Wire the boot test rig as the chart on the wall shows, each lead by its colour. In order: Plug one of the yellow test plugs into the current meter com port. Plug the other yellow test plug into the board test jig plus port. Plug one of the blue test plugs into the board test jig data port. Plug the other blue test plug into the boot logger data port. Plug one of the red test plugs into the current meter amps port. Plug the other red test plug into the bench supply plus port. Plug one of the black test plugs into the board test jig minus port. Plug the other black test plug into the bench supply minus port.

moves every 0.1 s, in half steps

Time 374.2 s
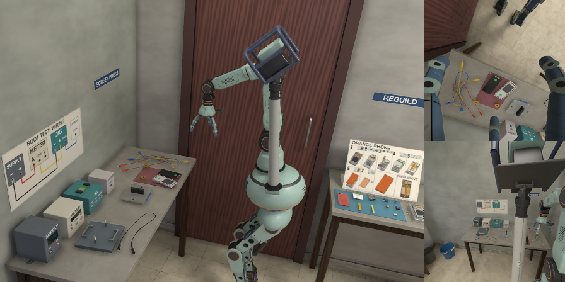C526 R509725751500600500472500404142t500418647i571541647m429541647e586628730

Rt500501500i499499500m501499500
Rt500500499i497498500m503498500
Rt500519506i485492505m515492505
Rt500521506i485492504m515492504
Rt500521506i485492504m515492504
Rt500525502i485491502m515491502
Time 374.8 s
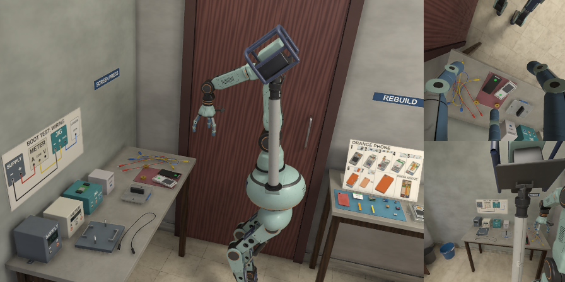C526 R509725751500600500472500404108t500440653i554532651m446532651e586628730

Rt500526500i485491502m515491502
Rt500527498i485491501m515491501
Rt500527494i485491500m515491500
Rt500526492i485492499m515492499
Rt500525490i486492498m514492498
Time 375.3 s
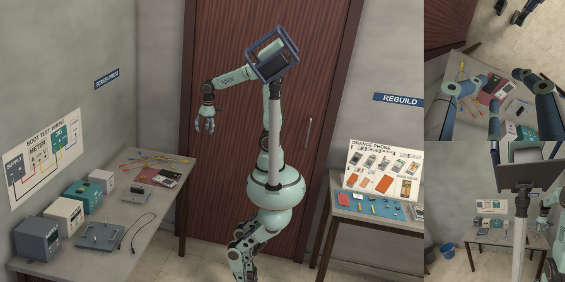C526 R509725751500600500472500404052t500479648i535520652m465520652e586628730

Rt500524487i487493497m513493497
Rt500522485i490494497m510494497
Rt500519485i493496497m507496497
Rt500516487i495497497m505497497 B502502500
Rt500513488 B506506501
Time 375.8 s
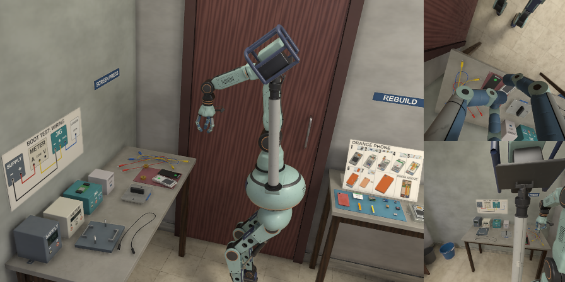C526 R508725751500600500472500404024t500514627i520512648m480512648e585628729

Rt500513485 B513512503
Rt500508490 B519518505
Rt500504494 B525523506
Rt500501497 B529528506
Rt500500497 B533532507
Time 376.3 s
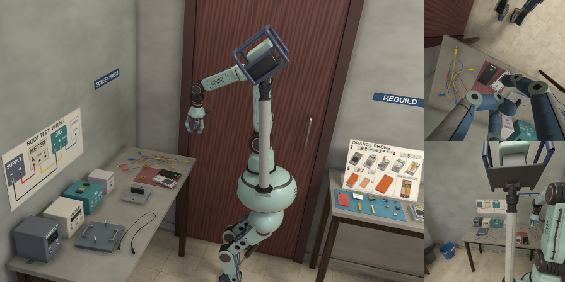C526 R492725741500600500474500404029t500524614i519511647m481511647e572628722

Rt500500497 B535534508
Rt500500497 B536534508
Rt500501496 B536535508
Rt500501496 B535534508
B533531507
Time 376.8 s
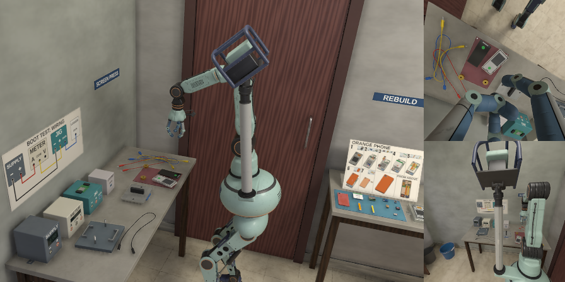C526 R467725725500600500477500403030t500525608i519511647m481511647e548628709

B530528506
B526524506
B521520505
Rt500500501 B515514503
Rt500500502 B508509502
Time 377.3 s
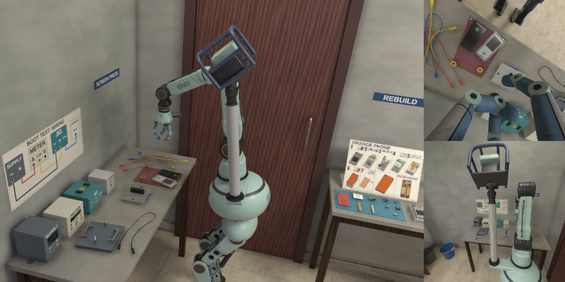C526 R452725715501600500479500402030t500525607i519511647m481511647e531628700

Rt500500502
Rt500500503
hold
hold
hold
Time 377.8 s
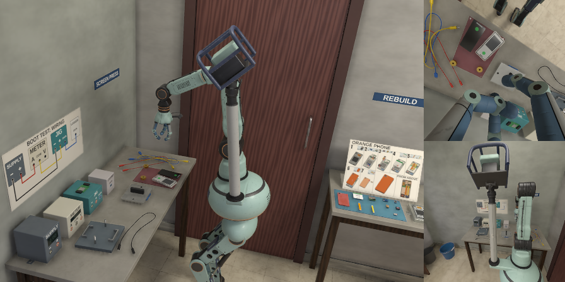C526 R453725715500600500479500402030t500525611i519511647m481511647e531628699

hold
hold
hold
R503500515500502500500
R507502534502506499500
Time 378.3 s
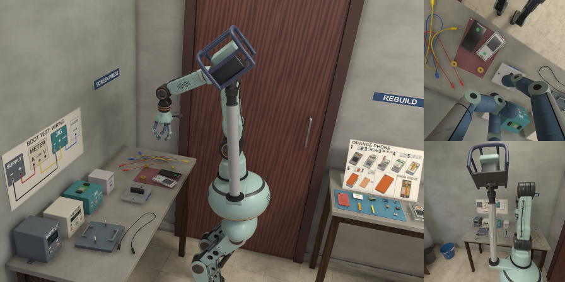C526 R453725717500600500477500403030t500525611i519511647m481511647e531628699

R512512564508514497500
R517526588514526495500
R518548597520542494500
R519568599525554487500
R517576600528560484500
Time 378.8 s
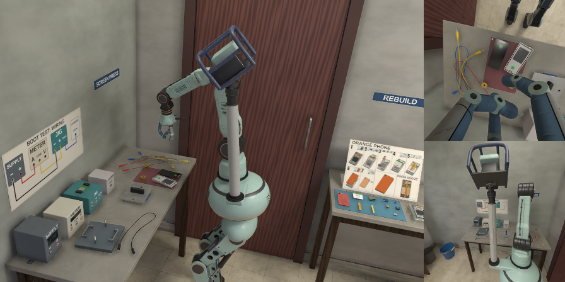C526 R458737742511598514445518418030t500525611i519511647m481511647e522630703

R516576598526560482500
R517580600524562479500
R516580601522562475500
R514580602518560473500
R514582602515560473500
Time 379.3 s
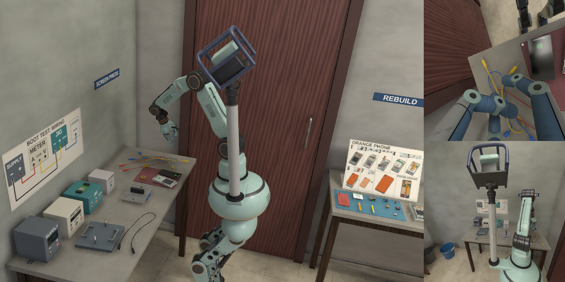C526 R463759769543589516418546465030t500525611i519511647m481511647e495644721

R514582602512560472500
R518584597508558473500
R525590572504544478500
R533590545503532483500
R528568520503518491500
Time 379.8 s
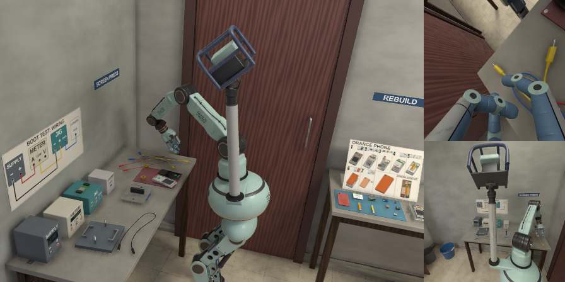C526 R471781788564577497423564503030t500525611i519511647m481511647e479673745

R518542505
R509520499500502500500
R503506498500500500500
hold
hold
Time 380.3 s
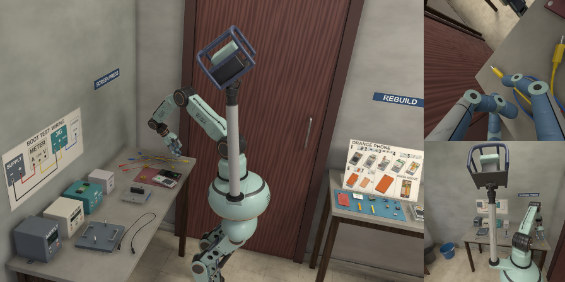C526 R472785788564576497424564504030t500525611i519511647m481511647e478677748

R510508500
R523518501
R536528502
R540534502500502500500
R530534499
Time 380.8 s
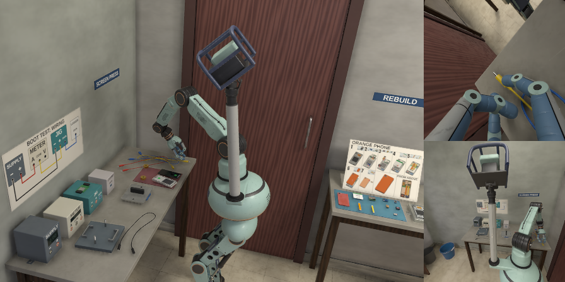C526 R480792788564576496424564504030t500525611i519511647m481511647e479678750

R516530499
R507518500
hold
hold
hold
hold
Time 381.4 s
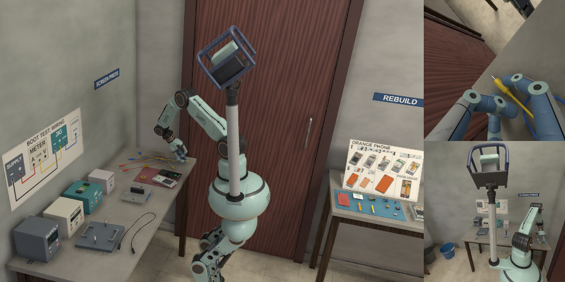C526 R481795788564576496424564504030t500525611i519511647m481511647e479680751

R500504500
R500508500
R500508500
R500508500
R500508500
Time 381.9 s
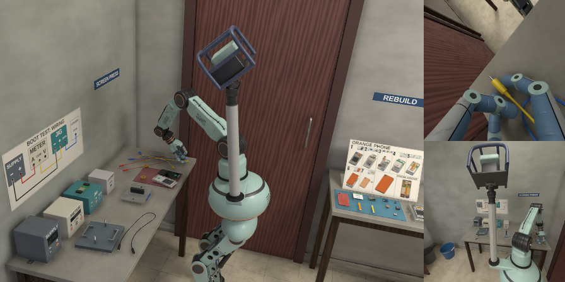C526 R481797788564576496424564504030t500525611i519511647m481511647e479681752

R500508500
R500500500i499500500m501500500
Ri499502501m501502501
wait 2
Ri500501500m500501500
Rm499501500
Ri501502499
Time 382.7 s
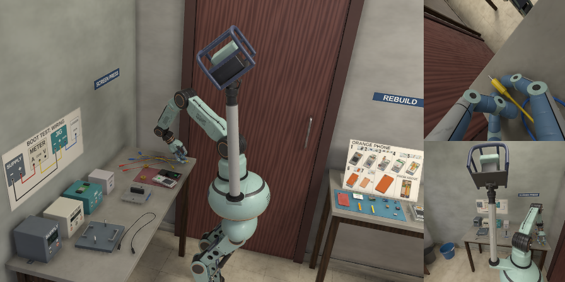C526 R481797788564577496424564504028t500525611i518510647m482510647e479681752

R500502500m498502499
R500504500i502502499
R500504500i502501501m498502500
Ri502501502m498502501
Ri501501503m498502503
Ri500501502m501501502
Ri500502502m502501502
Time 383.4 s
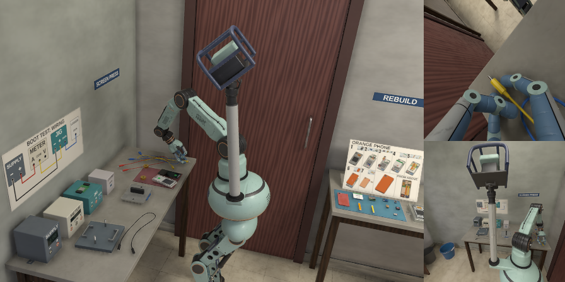C526 R481797788564577496424564505028t500525611i518509647m482510646e479681752

R503506501i501503502m502502502
hold
R502506499
Ri502504499m496504499
Ri503506499m495505499
